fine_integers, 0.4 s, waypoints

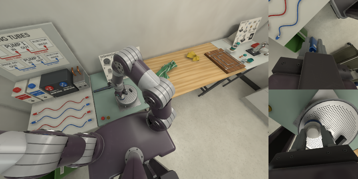R 370 -42 987, 0 0 -100, 81 -58 0, 43. L 202 487 1087, 0 -1 -100, -79 -61 1, 23. Base. Camera 5 -22 1691, 47 -18 -86, -36 -93 0
37030,-4168,98660,-27930,-14379,14,4269,20203,48655,108666,28125,-13756,75,2348,0,0,0

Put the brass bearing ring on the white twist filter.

36700,-3625,100434,-27752,-14730,41,5169,20174,48651,108668,28126,-13756,75,2348,-3,11,1
